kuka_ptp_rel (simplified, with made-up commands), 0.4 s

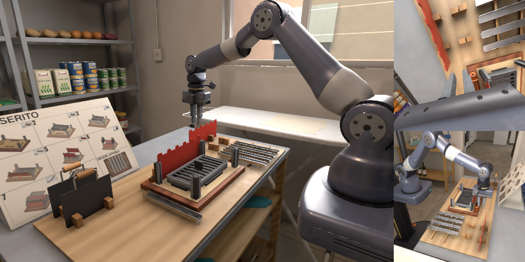R joints 11 54 52 1 73 -102, 643 -113 158, 0 1 -100, -100 0 0, 18. Torso joints 535. Base. Camera 82 659 427, 56 -77 -31, -81 -58 -1

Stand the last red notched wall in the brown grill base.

PTP_REL {A1 6.61, A2 9.88, A3 -16.91, A4 -0.03, A5 6.70, A6 -6.97}
